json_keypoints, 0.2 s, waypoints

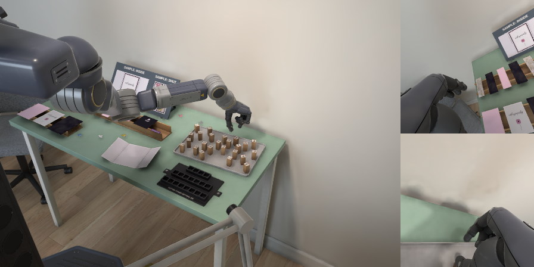R 585 -484 69, 0 0 -100, 77 -63 0, 14, tips 15 26 124, 15 67 125, 6 43 74, -10 40 66, -21 39 60. L 454 330 321, 0 0 -100, -100 0 0, 96, tips 15 12 123, 21 -106 124, 4 -106 125, -13 -107 122, -28 -104 102. Base. Camera -504 -684 801, 78 25 -57, 30 -95 0
{"right": {"points": [584.7, -484.2, 189.0, 571.8, -473.4, 69.0, 598.1, -494.9, 69.1], "thumb": [14.8, 26.4, 124.2], "index": [15.3, 67.2, 125.1], "middle": [6.4, 43.4, 74.1], "ring": [-10.1, 40.0, 65.9], "little": [-21.1, 39.0, 59.6]}, "left": {"points": [454.7, 329.9, 441.3, 396.5, 329.7, 321.4, 512.5, 329.8, 321.2], "thumb": [15.1, 12.0, 123.1], "index": [21.1, -105.7, 124.2], "middle": [4.0, -106.2, 125.3], "ring": [-12.5, -106.9, 121.5], "little": [-28.1, -104.4, 102.2]}, "base": [0.0, 0.0, 0.000]}

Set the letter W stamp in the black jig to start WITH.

{"right": {"points": [584.0, -484.9, 189.5, 571.8, -473.4, 69.5, 596.4, -496.6, 69.5], "thumb": [14.8, 26.5, 124.2], "index": [15.2, 67.2, 125.4], "middle": [6.3, 43.4, 73.6], "ring": [-10.2, 40.1, 65.5], "little": [-21.5, 39.1, 59.5]}, "left": {"points": [454.6, 329.9, 441.3, 396.5, 329.7, 321.3, 512.5, 329.8, 321.2]}}
